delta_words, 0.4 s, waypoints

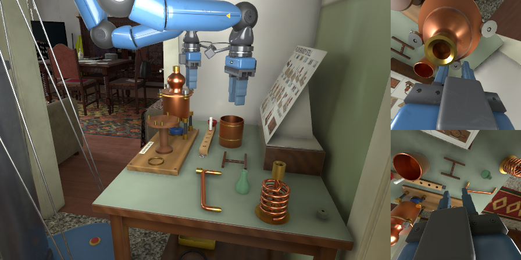R 126 181 742, 0 100 -1, 31 -1 -95, 30. L -12 187 996, 0 100 0, -26 0 97, 34. Base. Camera 1176, 1 35 94, 100 -2 0

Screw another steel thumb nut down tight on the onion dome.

R right 0 L right 0 tipnear 1 ccw 29 tipleft 2 close 5 B500500500
